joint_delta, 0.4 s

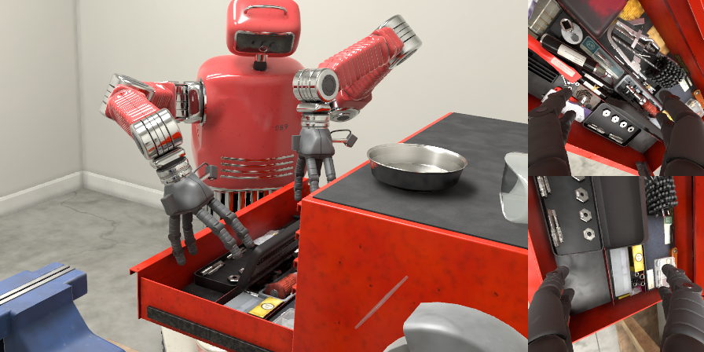R joints 123 25 -115 39 136 -76 -32, 781 -238 116, 16 41 -90, 73 56 39, 126, tips 19 -75 147, 18 74 147, -18 74 147, -18 -74 147. L joints 145 7 -123 81 -57 68 57, 629 2 148, 22 -1 -98, 98 -5 22, 124, tips 18 69 147, 18 -71 147, -18 -70 147, -18 71 147. Torso joints 193. Camera 1943 -449 658, -92 24 -32, 24 97 4

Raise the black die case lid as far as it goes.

R552524522495483429506500t500500500i500500500m500500500 L556493540525535545534502t500505499i500497500m500496500r500503500
